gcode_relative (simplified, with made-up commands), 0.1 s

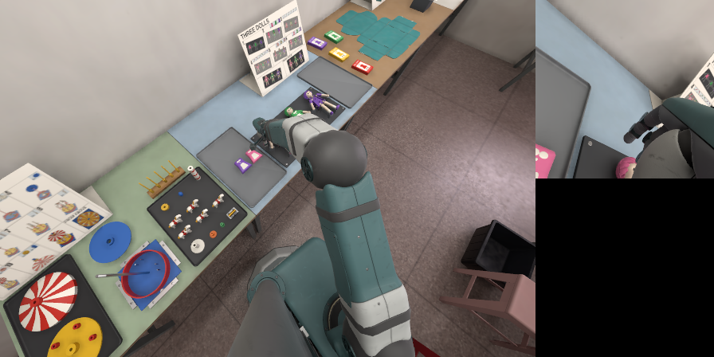R 266 659 890, 11 7 -99, 20 98 9, 52, tips 15 0 125, 16 92 125, 7 43 75. Base. Head 53 66. Camera -24 221 1601, 24 33 -91, 80 -60 0

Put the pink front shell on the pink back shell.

G91 G1 X-13.1 Y-3.0 Z0.0 A-1.9 B-2.3 C4.5 S52.3
